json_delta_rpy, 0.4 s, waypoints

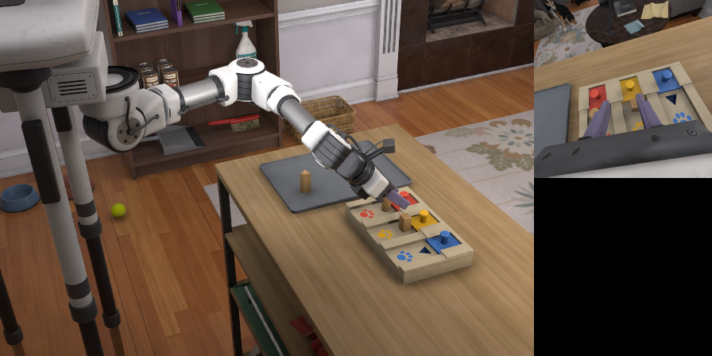R 842 -132 109, 71 11 -69, 15 -99 0, 45. Base. Camera 374 -1357 966, 12 84 -53, 99 -16 -4

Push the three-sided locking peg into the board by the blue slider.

{"arm": {"position": {"x": -84.9, "y": 119.9, "z": 9.5}, "rotation": {"roll": -0.3, "pitch": 2.8, "yaw": -8.3}}, "base": {"forward": -0.2, "left": 0.1, "turn_left": 0.0}}
